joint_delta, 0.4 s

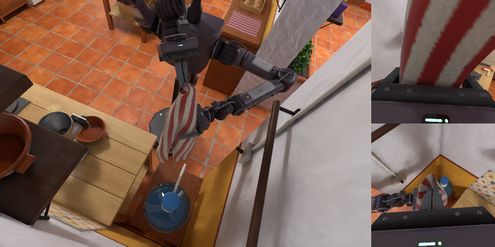R joints 142 2 -90 58 -72 29 120, 539 134 766, 50 50 -71, 71 -70 0, 3. L joints 117 80 -123 123 8 3 90, 567 149 554, 71 -71 0, -71 -71 0, 110. Torso joints 915. Camera 923 222 1211, -49 -6 -87, -37 92 15

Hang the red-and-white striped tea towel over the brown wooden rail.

R500502502504500499501499 L493487500494514494503460
